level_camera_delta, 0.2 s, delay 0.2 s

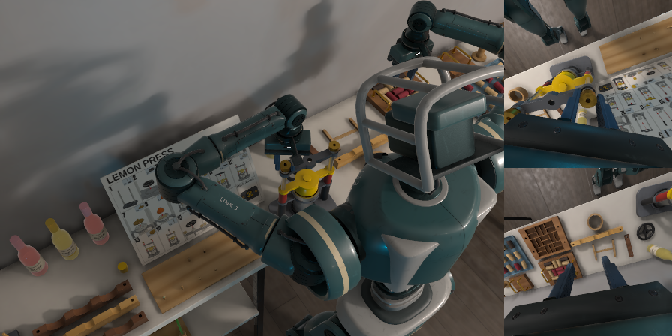R 417 990 1023, 0 100 0, -89 0 -46, 50. L 77 1040 754, -1 100 0, -100 -1 3, 29. Base. Camera 1321, -1 81 58, 100 1 0

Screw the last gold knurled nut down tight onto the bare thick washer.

R500500500 L500500500499610500489 B500500500
